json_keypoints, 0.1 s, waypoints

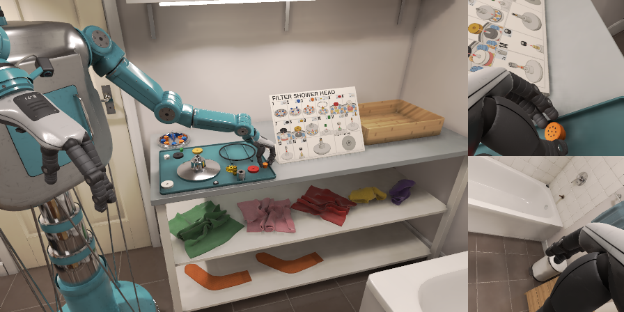R 524 -216 1229, 0 0 -100, 100 0 0, 96, tips 15 -12 123, 21 106 124, 4 106 125. L 460 624 826, 0 0 -100, -43 -90 0, 25, tips 15 -27 124, 24 -67 126, 6 -67 125. Base. Camera 898 -427 1465, -43 77 -47, 88 48 -3
{"right": {"points": [523.9, -216.4, 1349.0, 465.9, -216.2, 1229.0, 581.9, -216.2, 1228.9], "thumb": [15.0, -12.0, 123.1], "index": [21.2, 105.6, 124.3], "middle": [4.0, 106.3, 125.3]}, "left": {"points": [459.7, 623.6, 946.5, 450.4, 603.0, 826.4, 470.1, 644.0, 826.5], "thumb": [15.0, -26.6, 124.2], "index": [23.9, -67.1, 125.6], "middle": [6.0, -67.0, 124.7]}, "base": [0.0, 0.0, 0.000]}

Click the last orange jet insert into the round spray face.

{"right": {"points": [523.5, -215.9, 1348.2, 465.5, -216.0, 1228.2, 581.5, -215.9, 1228.2]}, "left": {"points": [459.8, 622.8, 944.6, 452.1, 607.2, 824.6, 466.7, 638.4, 824.6], "thumb": [15.0, -32.3, 124.3], "index": [23.6, -59.2, 125.3], "middle": [6.0, -61.3, 125.1]}, "base": [-0.2, 0.1, -0.001]}
